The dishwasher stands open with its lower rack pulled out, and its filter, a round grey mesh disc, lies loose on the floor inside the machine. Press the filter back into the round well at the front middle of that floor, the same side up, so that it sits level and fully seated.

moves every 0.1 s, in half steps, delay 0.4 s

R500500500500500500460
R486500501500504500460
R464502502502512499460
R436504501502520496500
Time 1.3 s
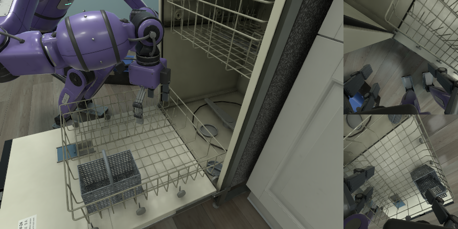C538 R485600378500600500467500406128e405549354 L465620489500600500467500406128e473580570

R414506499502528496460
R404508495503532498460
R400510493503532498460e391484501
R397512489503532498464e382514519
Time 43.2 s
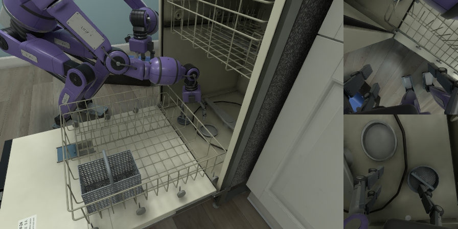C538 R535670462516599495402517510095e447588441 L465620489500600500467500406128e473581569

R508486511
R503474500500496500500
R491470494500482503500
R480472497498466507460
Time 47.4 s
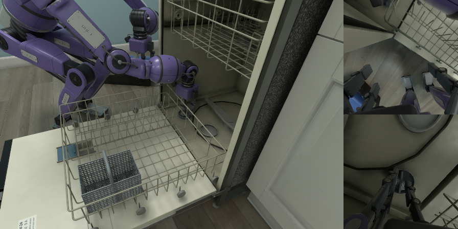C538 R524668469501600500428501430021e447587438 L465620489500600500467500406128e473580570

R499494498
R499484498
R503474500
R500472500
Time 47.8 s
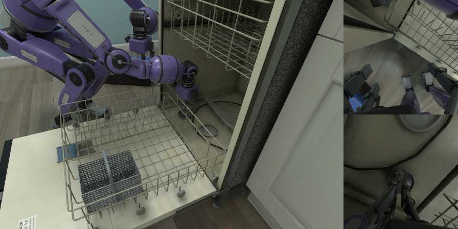C538 R524669469500600500428500430005e447587438 L465620489500600500467500406128e473580570

R500480500
hold
hold
hold
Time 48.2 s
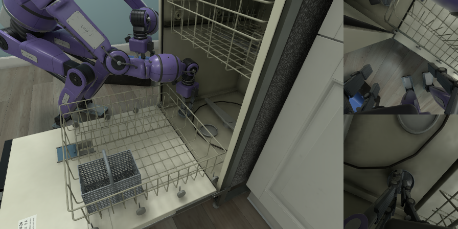C538 R524665468501600500428500430005e447587437 L465620489500600500467500406128e473580570

R516498488500508497500
R534496472502518493500e514490485
R549494456503526490500
R556492445503532488500
R557492442505534486500
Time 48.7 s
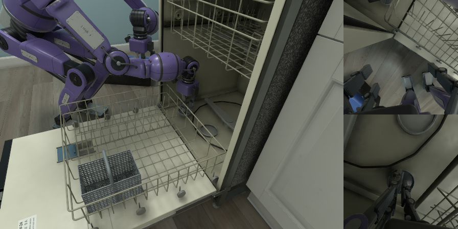C538 R524663468500600500428500430005e447587436 L465620489500600500467500406128e473580570

R556494441506534485500
R552496439506532485500
R547500440506532488500
R541502444506530488500
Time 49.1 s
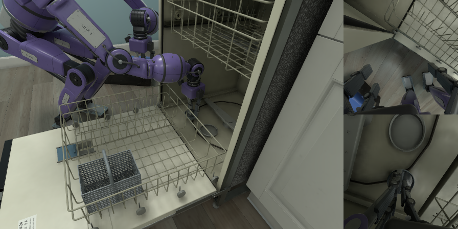C538 R533662460507600501417506445005e450585433 L465620489500600500467500406128e473580570

R536502451506526488500
R524504459504520492500
R517504472504514495500
R509502488
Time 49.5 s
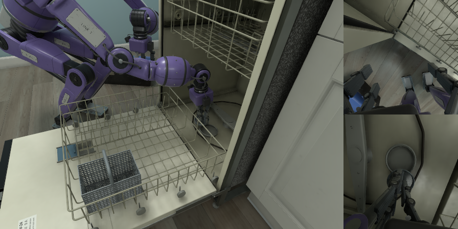C538 R545661447517599503407517468005e453582430 L465620489500600500467500406128e473580570

hold
hold
hold
R500506500
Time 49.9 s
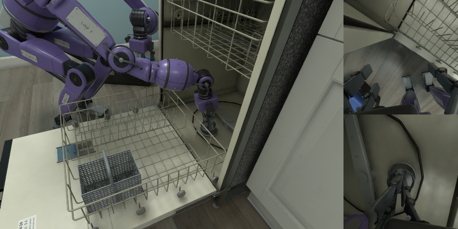C538 R550662438523597504404523483005e455580428 L465620489500600500467500406128e473580569

R500512500
R501516502
R500516500
R502514499
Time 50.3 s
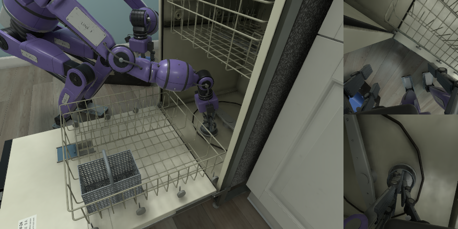C538 R551662438524597504404524484005e455579428 L465620489500600500467500406128e473580569

R503510500
R503510500
R503512500
R503512500
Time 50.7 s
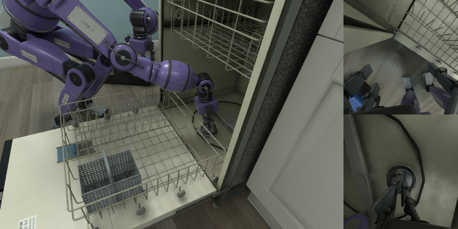C538 R551666438523597504404524484005e457578429 L465620489500600500467500406128e473580569

R500512500
R497510500
R497508500
hold
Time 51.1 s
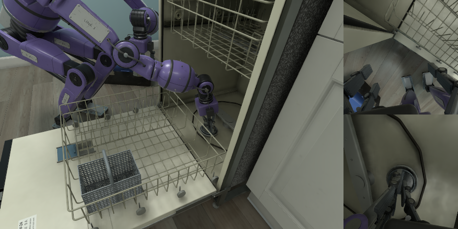C538 R552667438523597504404524484005e459576430 L465620489500600500467500406128e473580569

hold
R497506500500500500510
R497504500500500500508
R497502500
R497500500
R499498498
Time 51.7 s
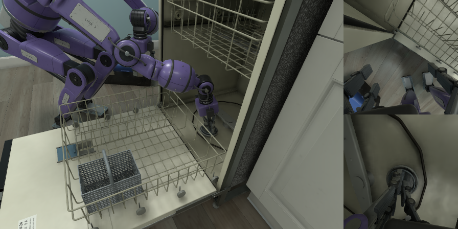C538 R552668438524597504404524484005e460575431 L465620489500600500467500406128e473580570

R502490499502500499516
R500486500
R501482502500500497536
R508476504501500492500
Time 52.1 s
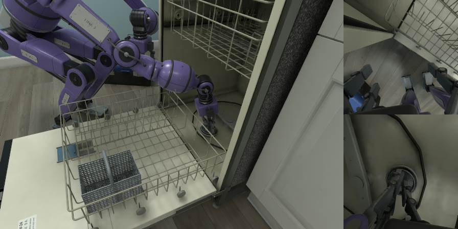C538 R552668438523597504404524484014e459576431 L465620489500600500467500406128e473580570

R515466506504500485500
R515452506506500475500
R515440506509500468500e439546465
R507434502508500467500e435542463
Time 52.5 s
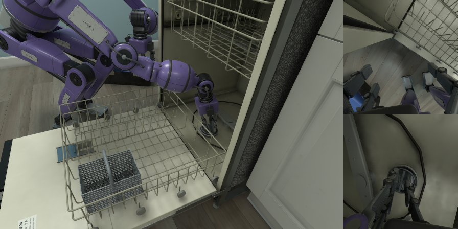C538 R552665438524597504404525484029e457578429 L465620489500600500467500406128e473580570

R502430499508500467500
R488426494509500466500
R478422487509498466500
R463420480509498468500
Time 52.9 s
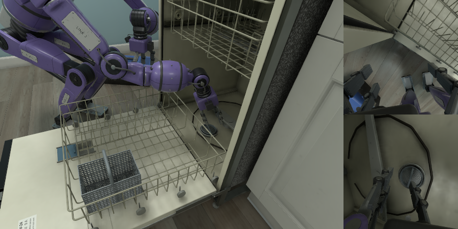C538 R555655439541591508410541486050e447586424 L465620489500600500467500406128e473580570

R452420476507500470500
R447426472507500472500
R447436472506500478500e422514463
R454450475505500484500e438508467
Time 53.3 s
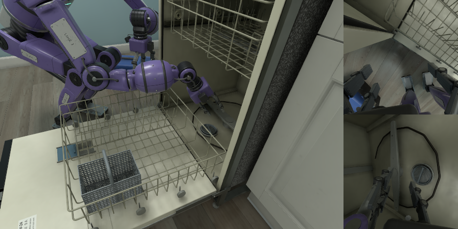C538 R552639438562577513423563488050e431595417 L465620489500600500467500406128e473580570

R464466482504498489500
R480482490
R495494496500500497500
hold
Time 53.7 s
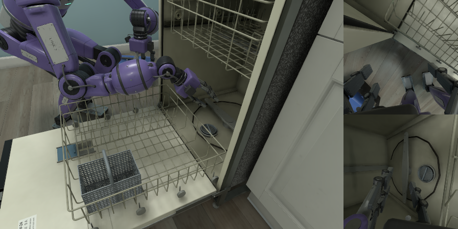C538 R541623432576563516437577492050e412600411 L465620489500600500467500406128e473580570

hold
hold
R500500500
hold
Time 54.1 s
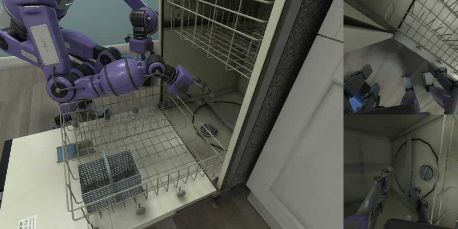C538 R536618430579559518441581493050e406600407 L465620489500600500467500406128e473580570

hold
hold
hold
hold
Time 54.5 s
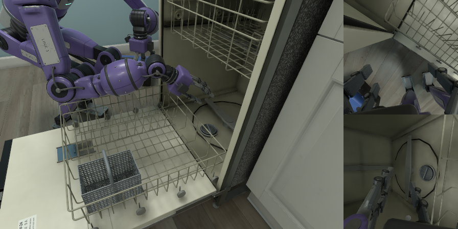C538 R536618430579559518442581493050e406601408 L465620489500600500467500406128e473581569

hold
hold
hold
hold
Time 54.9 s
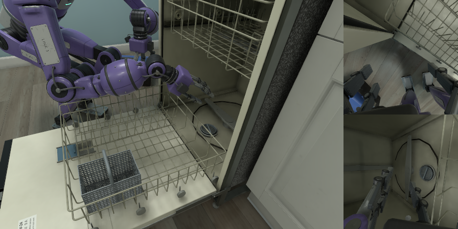C538 R536618430579559518442581493050e406601408 L465620489500600500467500406128e473580569

done
